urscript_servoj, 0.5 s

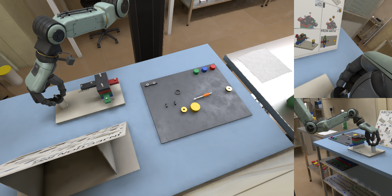R joints 17 21 88 -10 -73 16, 688 -204 87, 1 1 -100, 83 -55 0, 30, tips 18 31 148, 31 80 150, 8 80 149, -14 51 67. Torso joints 751. Base. Camera 936 246 600, -51 -14 -85, -20 98 -4
servoj([0.3003, 0.3688, 1.5330, -0.1718, -1.2752, 0.2842])
rq_move(190)
set_thumb([0.018, 0.031, 0.148])
set_index([0.031, 0.080, 0.150])
set_middle([0.008, 0.080, 0.149])
set_ring([-0.014, 0.051, 0.067])
set_torso([0.751])
set_base([0.000, 0.000, 0.0000])

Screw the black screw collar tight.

servoj([0.1629, 0.4828, 1.3490, -0.5652, -1.5137, 1.0400])
rq_move(222)
set_thumb([0.021, 0.048, 0.144])
set_index([0.030, 0.072, 0.148])
set_middle([0.008, 0.072, 0.147])
set_base([0.000, 0.000, 0.0003])
